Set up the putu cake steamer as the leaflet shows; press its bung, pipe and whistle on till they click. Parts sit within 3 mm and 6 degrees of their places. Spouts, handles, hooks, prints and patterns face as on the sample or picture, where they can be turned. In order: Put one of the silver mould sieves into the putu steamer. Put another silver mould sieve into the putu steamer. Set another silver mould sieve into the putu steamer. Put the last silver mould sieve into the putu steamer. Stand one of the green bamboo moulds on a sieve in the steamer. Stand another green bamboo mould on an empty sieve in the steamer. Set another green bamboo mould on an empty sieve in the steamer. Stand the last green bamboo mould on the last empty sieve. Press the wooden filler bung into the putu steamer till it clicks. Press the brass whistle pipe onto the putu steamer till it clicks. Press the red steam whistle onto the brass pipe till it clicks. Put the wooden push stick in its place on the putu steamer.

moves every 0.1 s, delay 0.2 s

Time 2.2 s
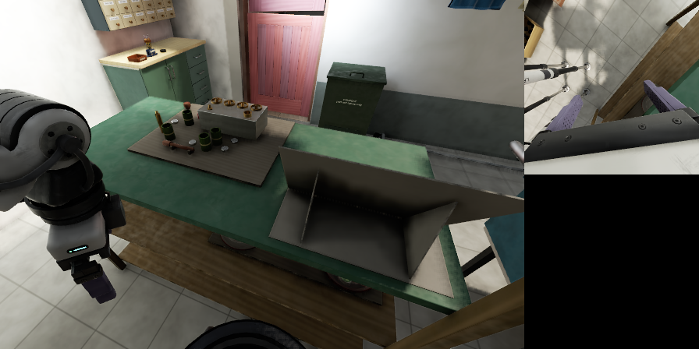C542 R437583293484599493450498587110e423542212 E489543

hold
E510494
E535479
E568459
E594444
E602439
E589447
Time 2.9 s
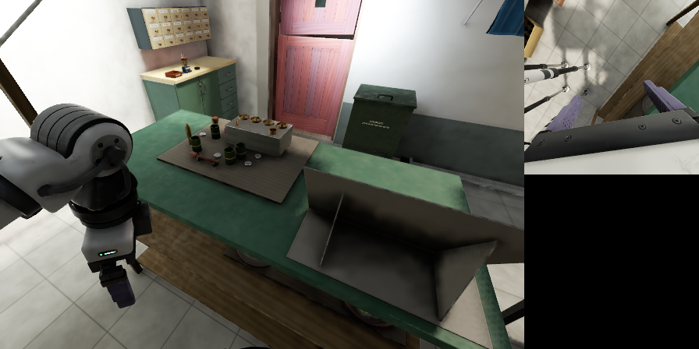C537 R448585301483599495465498594110e421543224 E499537

E558465
hold
hold
hold
hold
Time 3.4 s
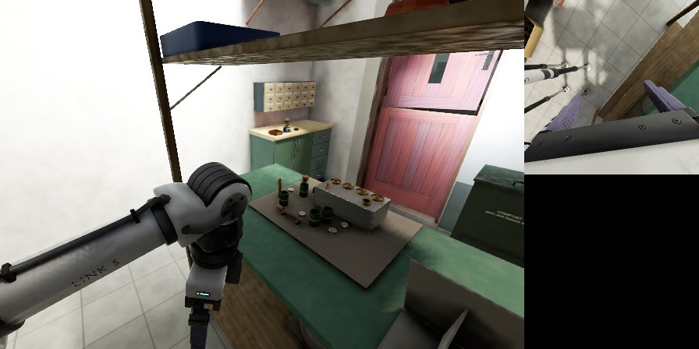C524 R476589314483599502501499600110e423548251 E520524

hold
hold
hold
Re497508506
Re495515510
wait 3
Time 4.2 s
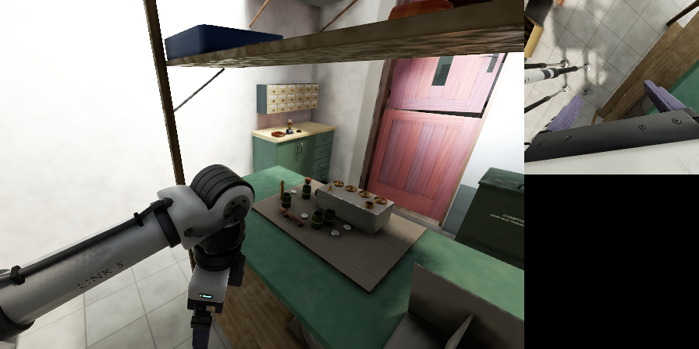C524 R477589314483599502501499600110e422551253 E520524

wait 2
B500501499
B501505497
B501509494
B502514491
B503518488
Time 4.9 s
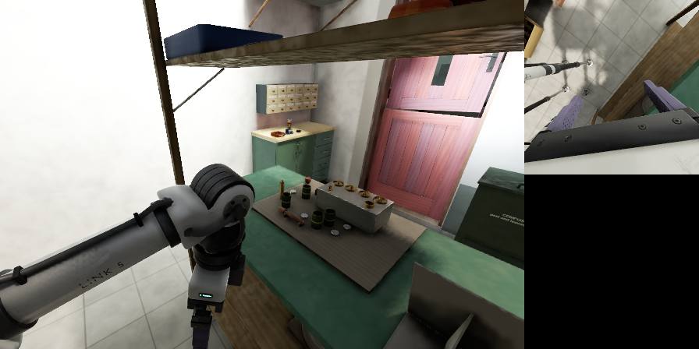C524 R477589314483599502501498600110e422552254 E520524

B504523485
B504526482
B505530480
B505533478
B506536477
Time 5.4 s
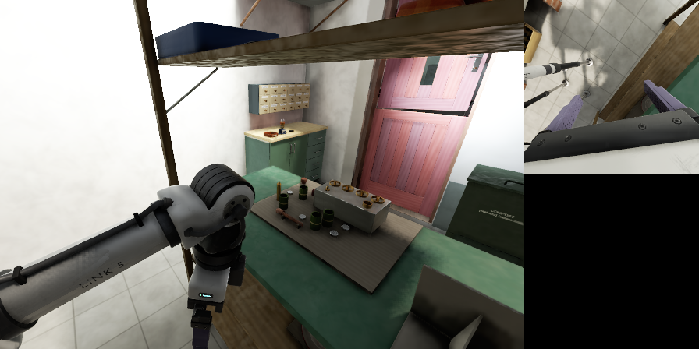C524 R477589314483599502501498600110e422551254 E520524

B507538475
B507540473
B507542471
B507544471
B508545471
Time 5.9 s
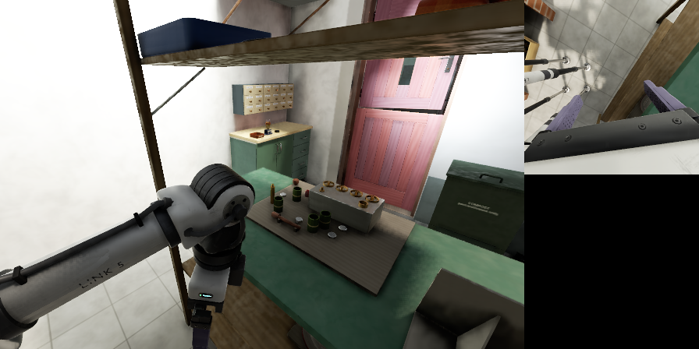C524 R477589314483599502501499600110e422551254 E520524

B508545470
B508544470
B508544470
B508543471
B507542472
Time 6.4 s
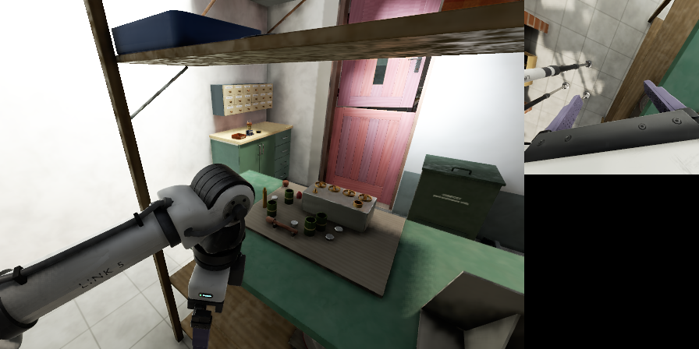C524 R477589314483599502501499600110e422551254 E520524

B507540473
B506538475
B506536476
B505533478
B505529481
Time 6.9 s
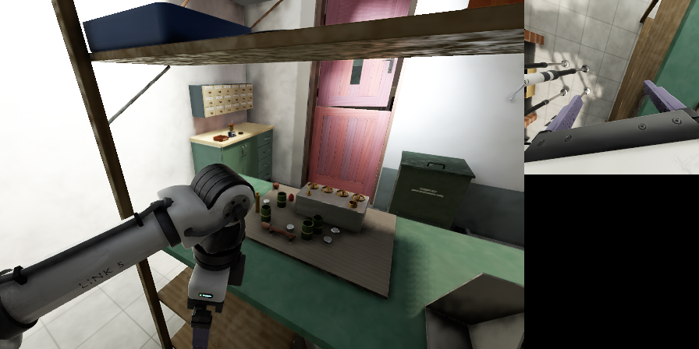C524 R477589314483599502501499600110e422551254 E520524

B504525484
B504521486
B503517488
B502513491
B501509494
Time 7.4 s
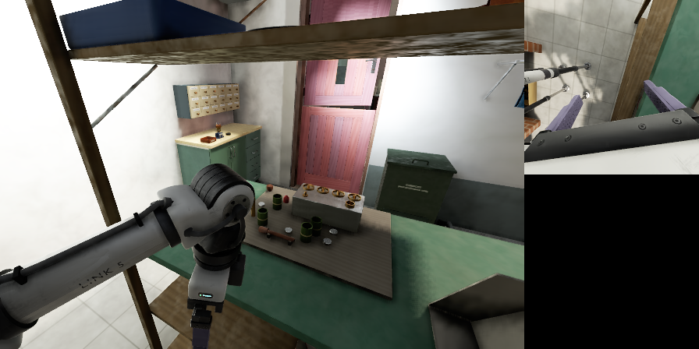C524 R477589314483599502501499600110e422551254 E520524

hold
B500502499
B500502500
B500504500
B501507500
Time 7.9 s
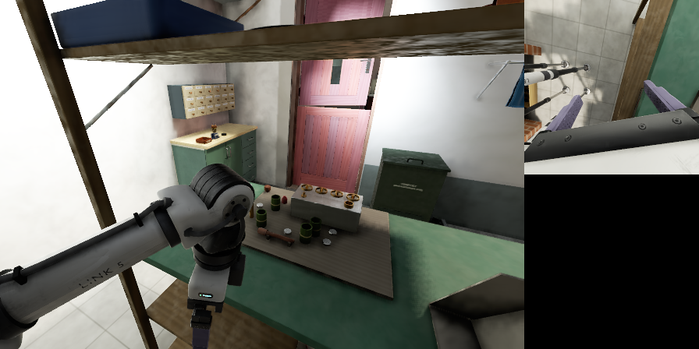C524 R477589314483599502501499600110e422551254 E520524

B501509500
B501511500
B501513500
B502515500
B502517500
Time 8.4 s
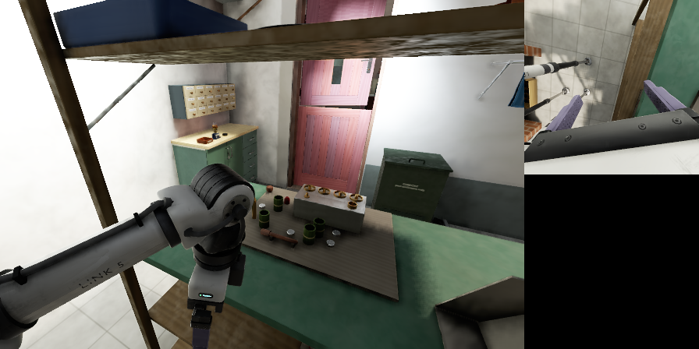C524 R477589314483599502501499600110e422551254 E520524

B502519500
B502521500
B503523500
B503524500
B503526500
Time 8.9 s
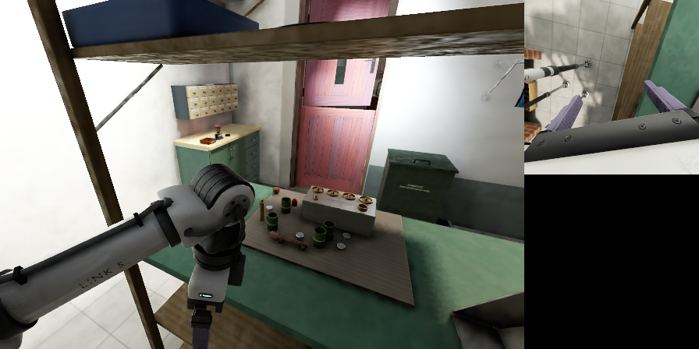C524 R477589314483599502501498600110e422551254 E520524

B503528500
B503530500
B503532500
B503533500
B503534500
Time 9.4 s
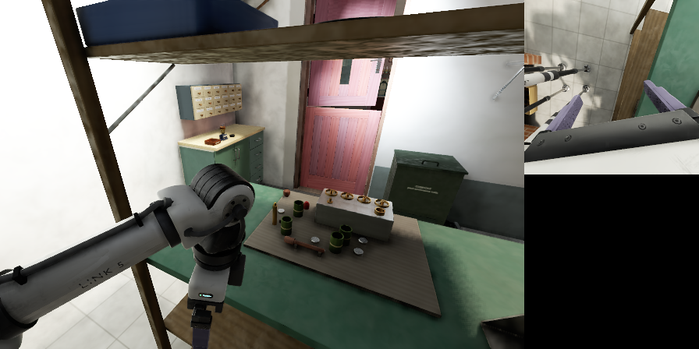C524 R477589314483599502501498600110e422551254 E520524

B504536500
B504538500
B504539500
B504540500
B504541500
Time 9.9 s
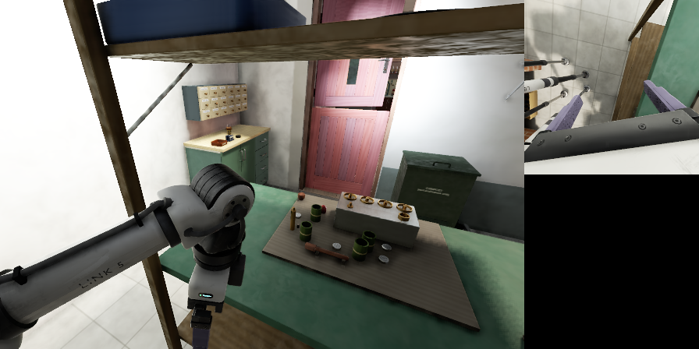C524 R477589314483599502501498600110e422551254 E520524

B505542500
B505543500
B505544500
B504544500
B504545501
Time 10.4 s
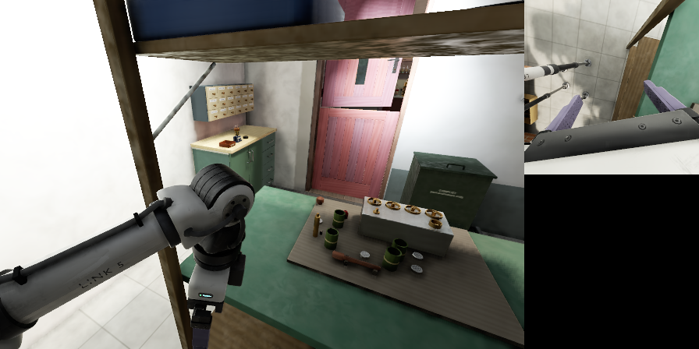C524 R477589314483599502501498600110e422551254 E520524

B505546501
B505547500
B505547500
B505548500
B505548500
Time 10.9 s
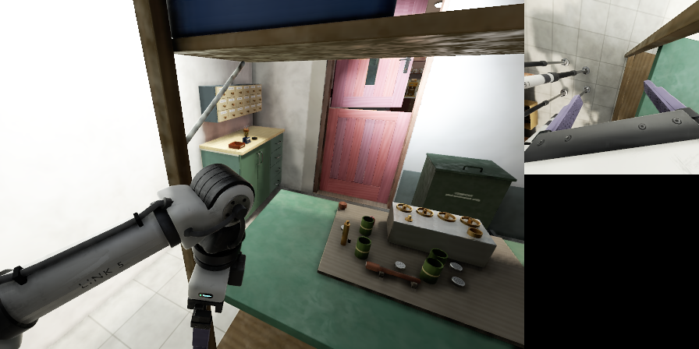C524 R477589314483599502501499600110e422551254 E520524

B505548500
B505548500
B505548500
B505547500
B505547500
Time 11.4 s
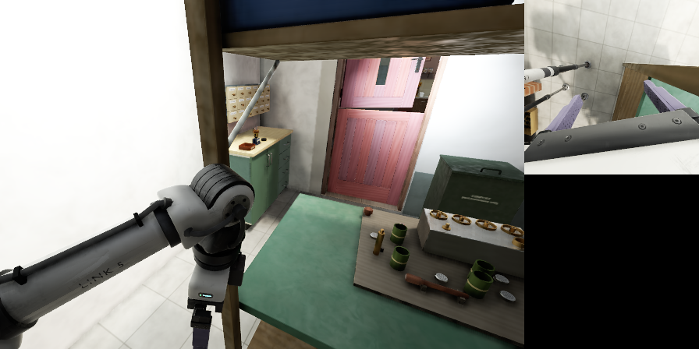C524 R477589314483599502501498600110e422552254 E520524

B505547500
B505547500
B505547500
B505546500
B505545500
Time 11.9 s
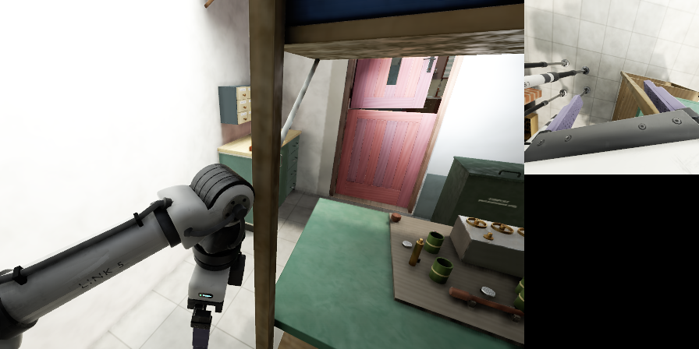C524 R477589314483599502501499600110e422551254 E520524

B505544500
B504543500
B504543500
B504542500
B505541500
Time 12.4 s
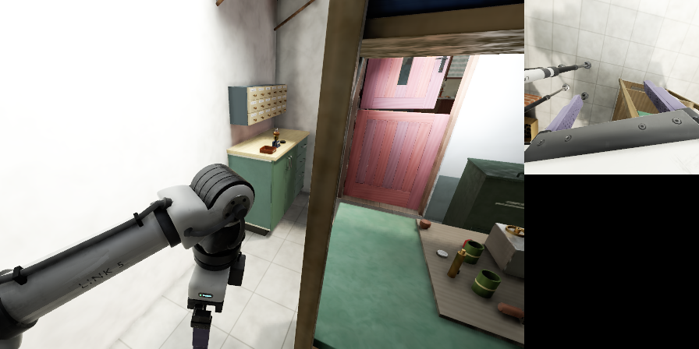C524 R477589314483599502501499600110e422551254 E520524

B504539500
B504538500
B504536500
B504535501
B503534501
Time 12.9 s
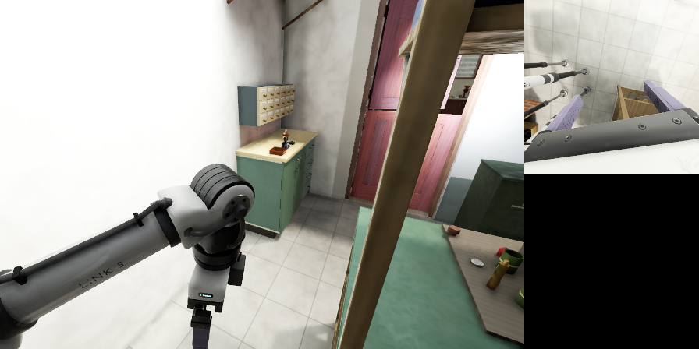C524 R477589314483599502501499600110e422551254 E520524

B503532500
B503530499
B503529500
B503527500
B503526500
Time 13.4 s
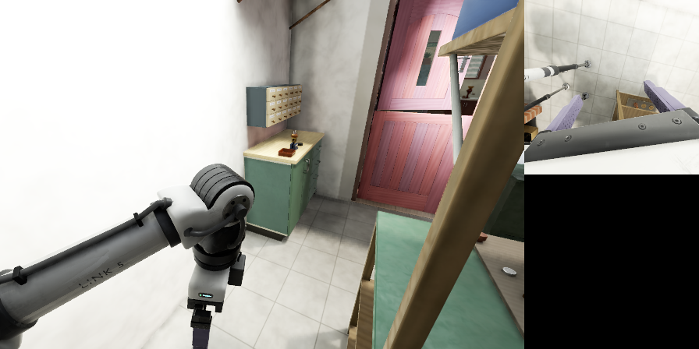C524 R477589314483599502501499600110e422552254 E520524

B503524500
B502522500
B502519500
B502517500
B502516500
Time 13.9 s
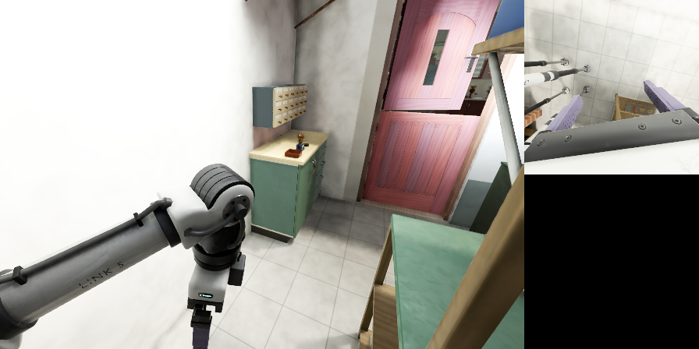C524 R477589314483599502501499600110e422551254 E520524

B501514500
B501512500
B501509500
B501507500
B501505500
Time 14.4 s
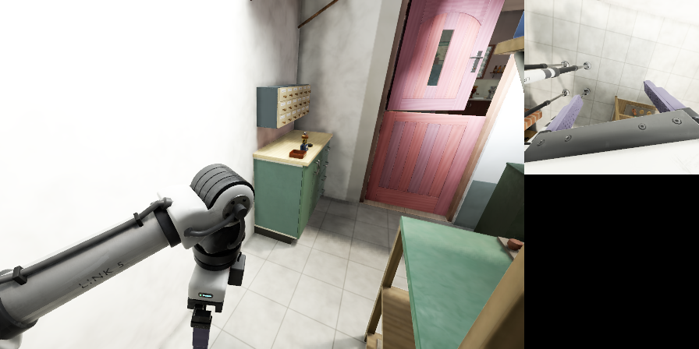C524 R477589314483599502501499600110e422552254 E520524

B500504500
hold
B502503500
B505507500
B509512499
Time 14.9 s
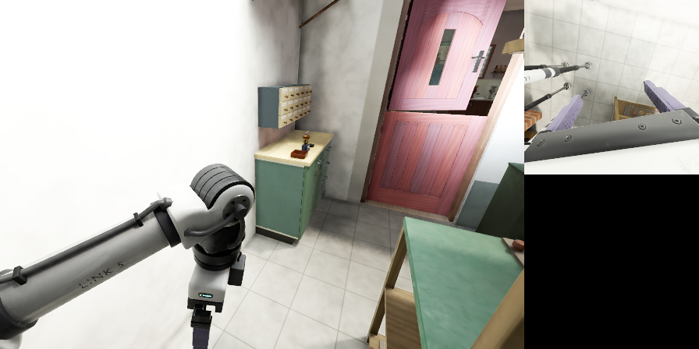C524 R477589314483599502501499600110e422551254 E520524

B513518499
B516522499
B519527499
B521530498
B524534498
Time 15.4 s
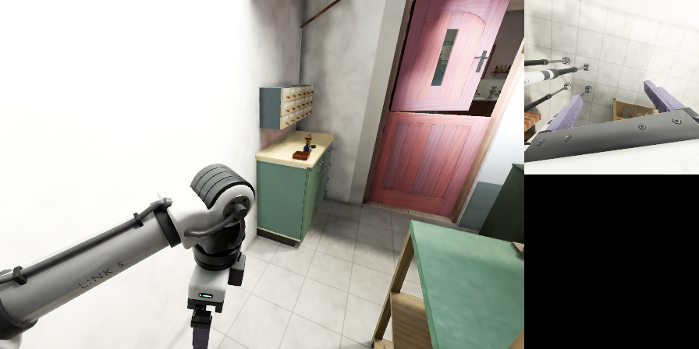C524 R477589314483599502501498600110e422551254 E520524

B526537498
B528540498
B530541497
B531543497
B531544497
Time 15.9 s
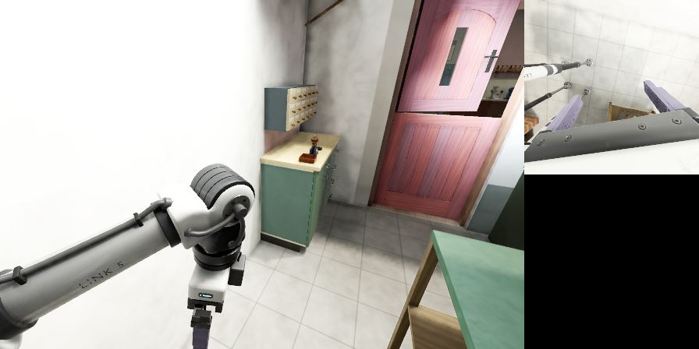C524 R477589314483599502501498600110e422551254 E520524

B531544498
B532544498
B531543497
B530542497
B529540498
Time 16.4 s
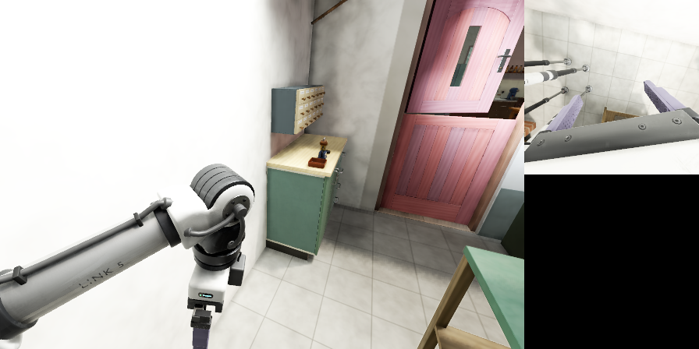C524 R477589314483599502501498600110e422552254 E520524

B527538498
B525535498
B522531498
B519527498
B517523498
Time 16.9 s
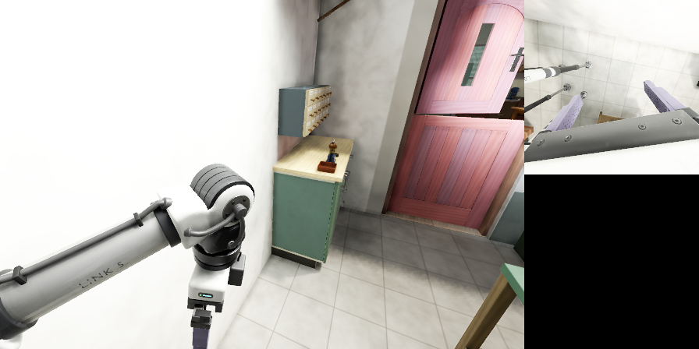C524 R477589314483599502501499600110e422551254 E520524

B514519499
B510515500
B506510500
hold
hold
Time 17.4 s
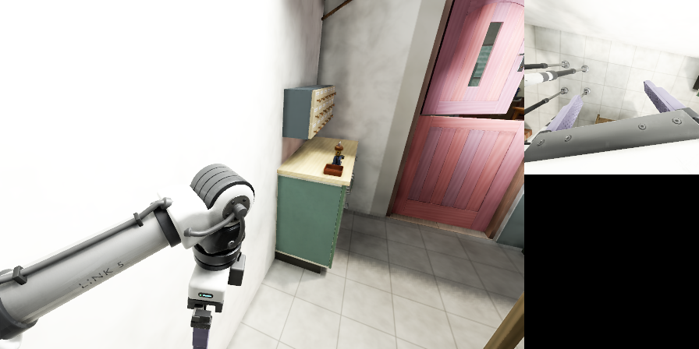C524 R477589314483599502501499600110e422551253 E520524

hold
hold
hold
hold
hold
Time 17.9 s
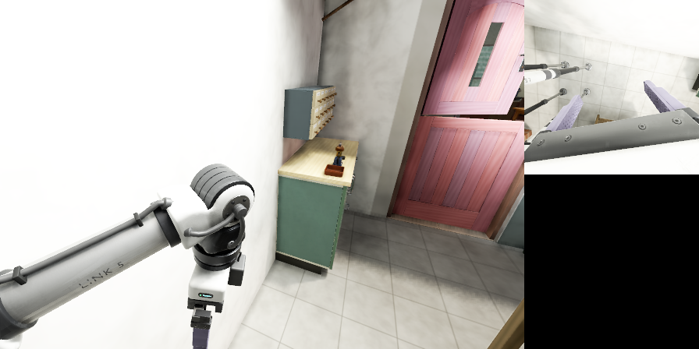C524 R477589314483599502501498600110e422551254 E520524

B503500500
B508499499
B515499499
B523499498
B530498498
B537497498
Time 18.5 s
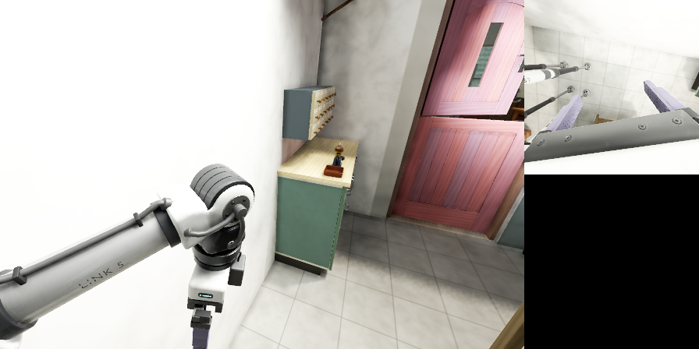C524 R477589314483599502501498600110e422552254 E520524

B543497497
B549497496
B554496496
B558496496
B562496496
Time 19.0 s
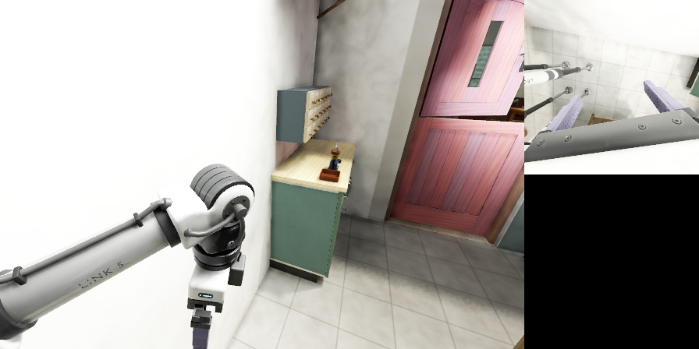C524 R477589314483599502501498600110e422552254 E520524

B566496496
B569495495
B572495495
B573495495
B574495495
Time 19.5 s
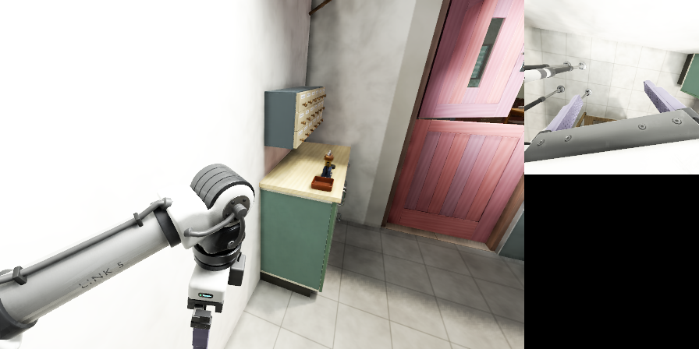C524 R477589314483599502501498600110e422551254 E520524

B574494494
B574494495
B573495495
B571496495
B568495495
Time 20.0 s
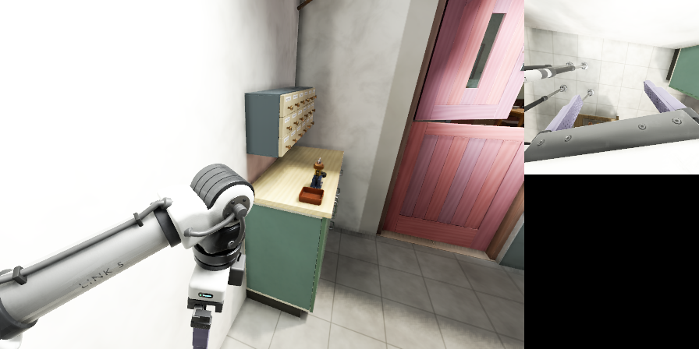C524 R477589314483599502501499600110e422551254 E520524

B564495496
B560496496
B556496496
B552497496
B546497497
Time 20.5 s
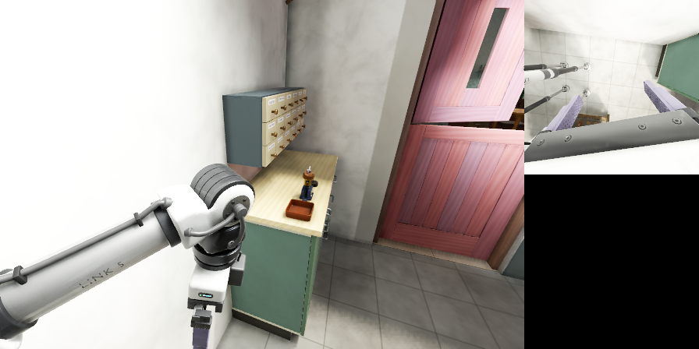C524 R477589314483599502501499600110e422551254 E520524

B540497497
B533497498
B526498498
B520499498
B513500499
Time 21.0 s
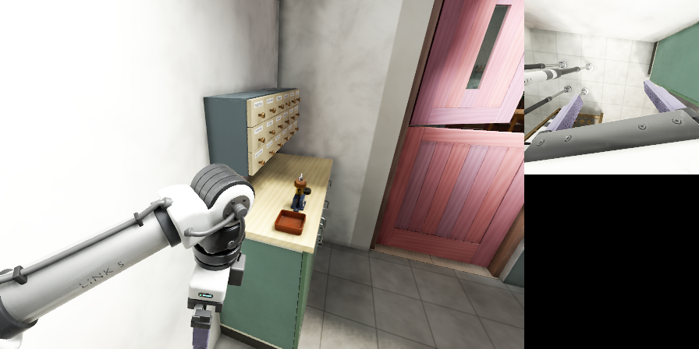C524 R477589314483599502501499600110e422551254 E520524

hold
B503500499
B506500496
B511501492
B516501488
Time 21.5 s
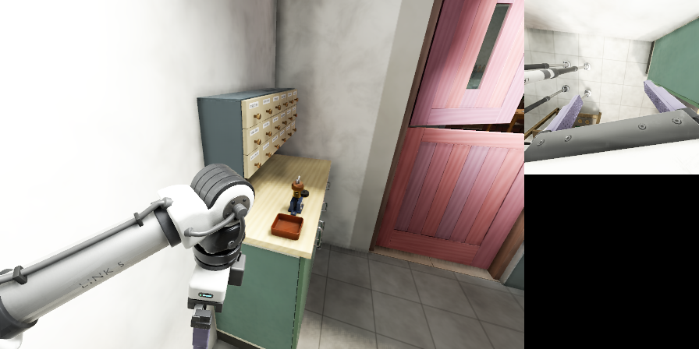C524 R477589314483599502501498600110e422551254 E520524

B522501485
B527502482
B531502478
B535502475
B540502472
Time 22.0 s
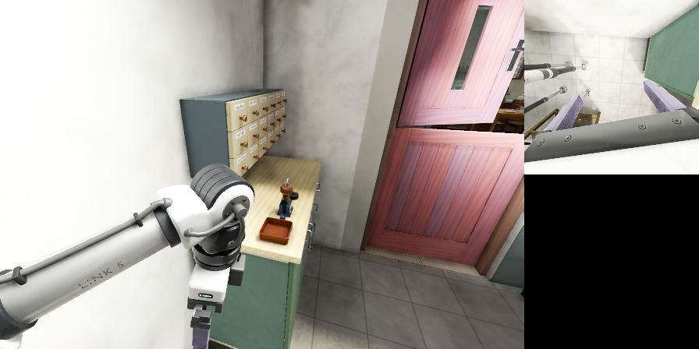C524 R477589314483599502501498600110e422552254 E520524

B544502469
B548503466
B552503464
B555503461
B558502458
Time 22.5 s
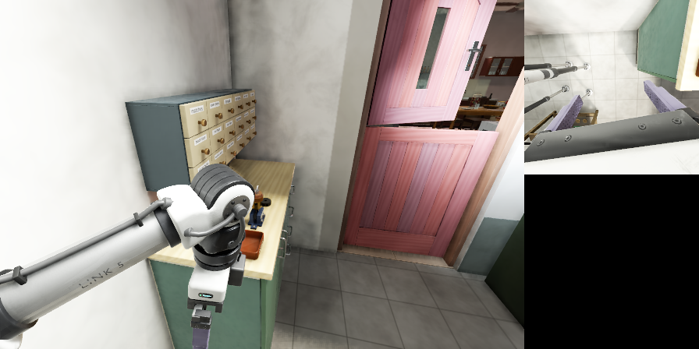C524 R477589314483599502501498600110e422551254 E520524

B562502456
B565503455
B567503453
B569503451
B572502449
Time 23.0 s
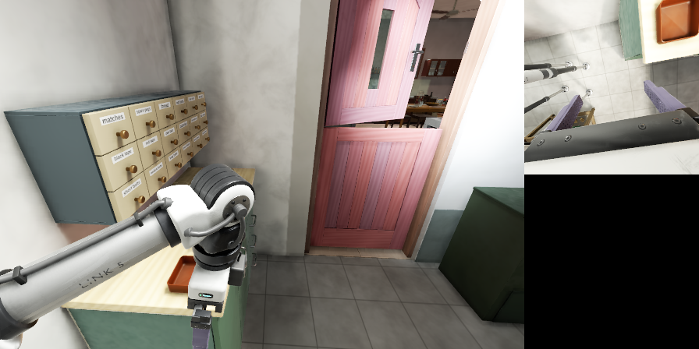C524 R477589314483599502501498600110e422551254 E520524

B574502448
B575503447
B576503447
B576503446
B577502446
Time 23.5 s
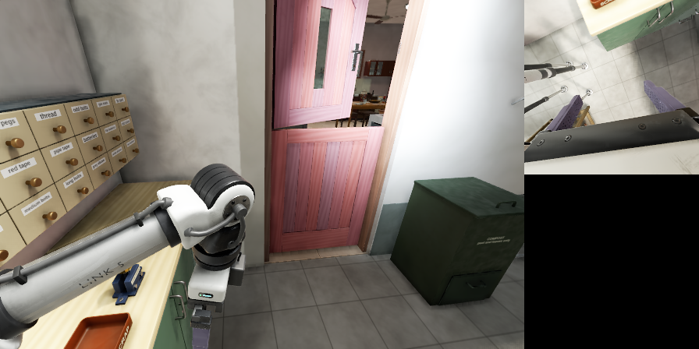C524 R477589314483599502501499600110e422551254 E520524

B577502446
B577502446
B576503446
B575503446
B574503447
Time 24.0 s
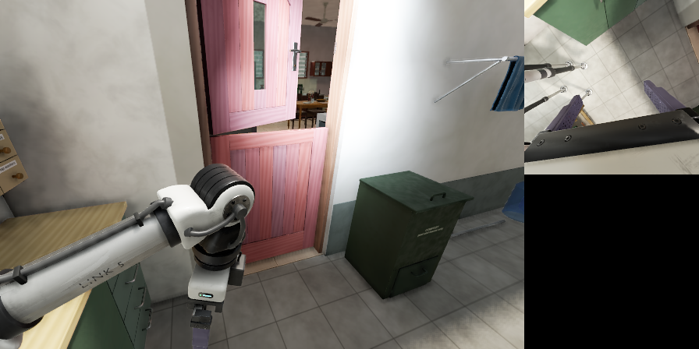C524 R477589314483599502501499600110e422551254 E520524

B573502449
B571502450
B569503452
B567503453
B564503455
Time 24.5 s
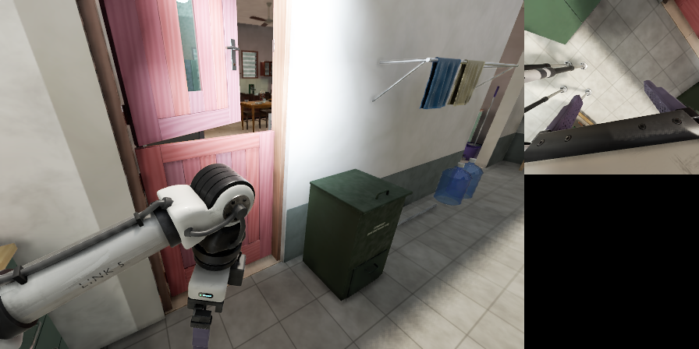C524 R477589314483599502501499600110e422551254 E520524

B561502457
B557503460
B554503462
B550503464
B546502467
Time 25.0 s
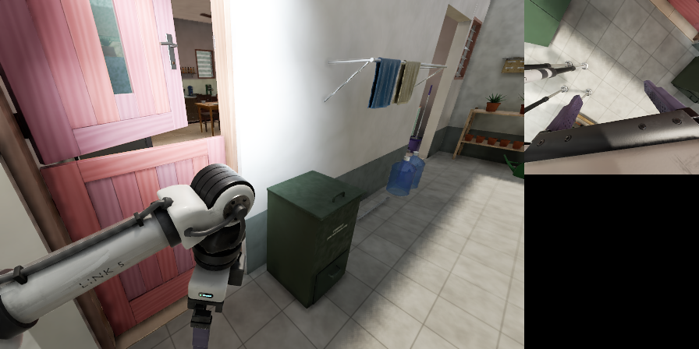C524 R477589314483599502501499600110e422551254 E520524

B542502470
B538502473
B534502476
B529502480
B524502483
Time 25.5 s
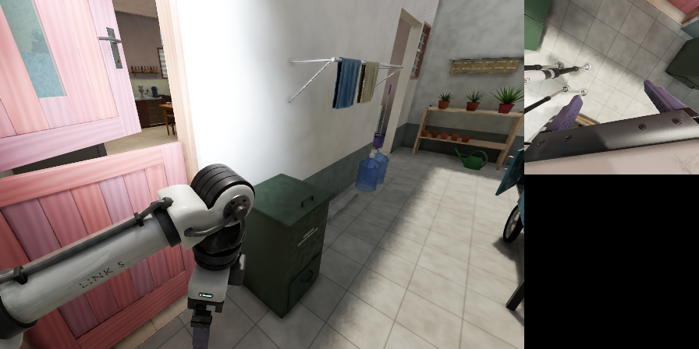C524 R477589314483599502501499600110e422551254 E520524

B520502486
B515501490
B510500493
hold
B501501497
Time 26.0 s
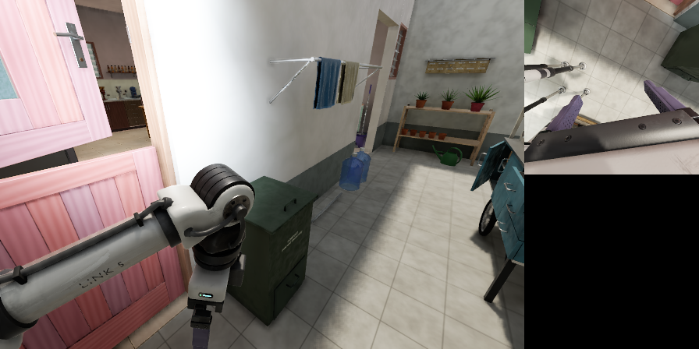C524 R477589314483599502501499600110e422551254 E520524

B501502495
B503504490
B504506484
B506508479
B507510474
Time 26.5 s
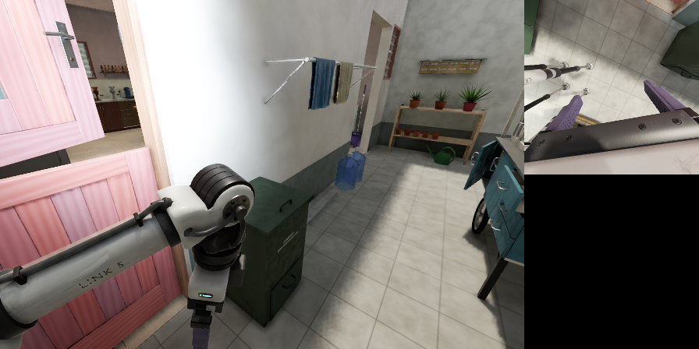C524 R477589314483599502501498600110e422552254 E520524

B508511469
B509513464
B511514459
B512516455
B513518450
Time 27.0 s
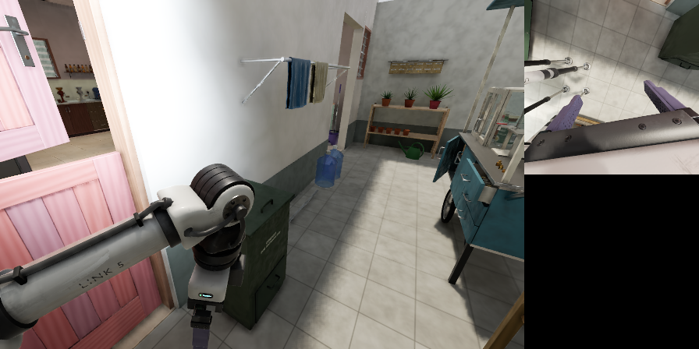C524 R477589314483599502501498600110e422551254 E520524

B514519446
B515520442
B516521439
B517523435
B518524432
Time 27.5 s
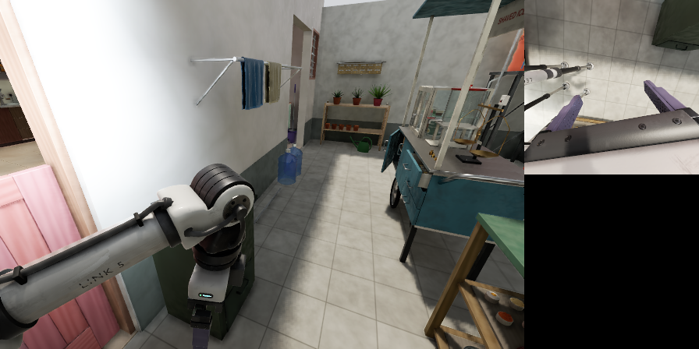C524 R477589314483599502501498600110e422551254 E520524

B519525428
B520526425
B521527423
B522527421
B522528419
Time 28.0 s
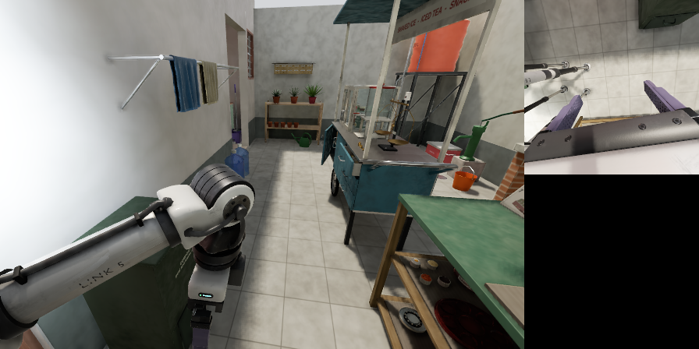C524 R477589314483599502501499600110e422551254 E520524

B522528417
B522529416
B523529415
B524530415
B524530414
